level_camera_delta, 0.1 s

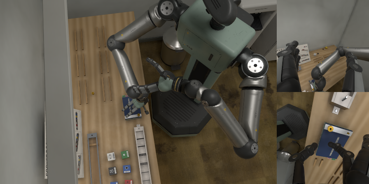R -2 1670 500, -5 100 -3, -87 -6 -49, 28, tips 0 -24 145, 23 102 129, 0 22 147, -23 103 129. L 13 1135 484, -89 24 38, 38 -4 92, 126, tips 0 76 145, 23 -74 147, 0 -74 147, -23 -74 147. Base. Camera 1758, -1 94 33, 100 1 0

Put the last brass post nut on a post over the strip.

R494500501498499502499t500500500i500500500m500500500r500499500 L501500498500500500500 B500500500
